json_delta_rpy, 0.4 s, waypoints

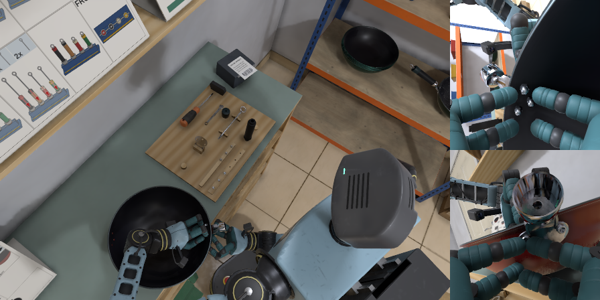R 262 193 62, 53 79 32, 84 -44 -32, 0, tips 19 -7 109, 19 9 109, -19 1 108, -19 -8 119. L 284 180 77, -25 -86 -45, 0 46 -89, 12, tips 19 14 109, 19 -14 109, -19 -14 109, -19 14 109. Base. Camera 105 348 1090, 32 -34 -88, -60 -80 9

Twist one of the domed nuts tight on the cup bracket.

{"right": {"position": {"x": 0.4, "y": 0.3, "z": 0.2}, "thumb": {"thumb_x": 0.0, "thumb_y": 2.5, "thumb_z": -1.4}, "index": {"index_x": 0.0, "index_y": -3.2, "index_z": -2.1}, "middle": {"middle_x": 0.0, "middle_y": -1.9, "middle_z": -1.2}, "ring": {"ring_x": 0.0, "ring_y": 1.5, "ring_z": -0.4}}, "left": {"position": {"x": -9.7, "y": 10.5, "z": -14.9}, "rotation": {"roll": 43.3, "pitch": 39.4, "yaw": 39.1}, "grip": 0.12, "thumb": {"thumb_x": 0.0, "thumb_y": 0.3, "thumb_z": -0.1}, "index": {"index_x": 0.0, "index_y": -0.2, "index_z": 0.1}, "middle": {"middle_x": 0.0, "middle_y": 0.2, "middle_z": -0.1}, "ring": {"ring_x": 0.0, "ring_y": -0.5, "ring_z": -0.4}}, "base": {"forward": 0.0, "left": -0.1, "turn_left": 0.0}}
